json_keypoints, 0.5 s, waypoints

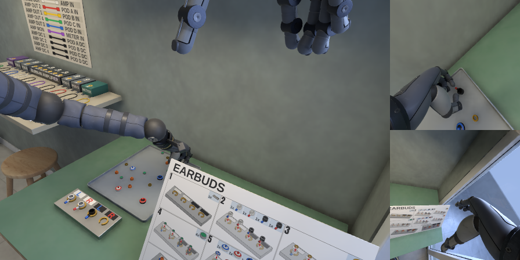R 480 -100 582, 0 0 -100, 100 0 0, 96, tips 15 -12 123, 21 106 124, 4 106 125, -13 107 122, -28 104 102. L 603 401 32, 0 -1 -100, -89 -45 0, 10, tips 17 -30 106, 18 -65 108, 7 -44 74, -10 -40 66, -21 -39 60. Base. Camera 350 -301 618, 35 80 -49, 93 -37 6
{"right": {"points": [480.5, -100.3, 701.7, 422.4, -100.3, 581.7, 538.4, -100.4, 581.7], "thumb": [14.9, -12.0, 123.1], "index": [21.1, 105.6, 124.2], "middle": [4.0, 106.3, 125.3], "ring": [-12.5, 106.7, 121.6], "little": [-28.2, 104.4, 102.2]}, "left": {"points": [602.8, 402.1, 151.7, 589.5, 394.9, 31.7, 615.9, 408.1, 31.6], "thumb": [17.1, -29.6, 105.9], "index": [17.6, -64.6, 108.1], "middle": [6.6, -43.7, 73.7], "ring": [-9.9, -40.1, 65.9], "little": [-21.0, -39.1, 59.5]}, "base": [0.0, 0.0, 0.000]}

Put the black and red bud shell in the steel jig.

{"right": {"points": [480.0, -100.1, 702.0, 421.9, -100.1, 582.0, 537.9, -100.2, 582.0]}, "left": {"points": [606.8, 403.8, 144.3, 593.8, 395.8, 24.3, 619.7, 410.5, 24.2], "index": [17.8, -64.5, 108.5], "middle": [6.6, -43.7, 73.9], "ring": [-9.9, -40.1, 65.6], "little": [-20.7, -39.2, 59.5]}}
